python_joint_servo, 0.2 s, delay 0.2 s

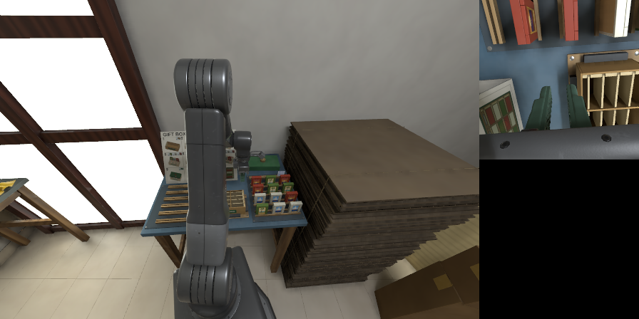R joints 24 35 95 0 50 81, 444 -239 943, 0 1 -100, -96 26 0, 18. Torso joints 478. Base. Camera -88 -30 1530, 73 -26 -63, -34 -94 0
arm.servo_j([0.414, 0.612, 1.664, 0.007, 0.870, 1.420])
arm.gripper.move(0.018)
torso.move(0.478)
base.move(0.000, 0.000, 0.000)

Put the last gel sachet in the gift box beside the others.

arm.servo_j([0.580, 0.721, 1.459, -0.002, 0.957, 1.268])
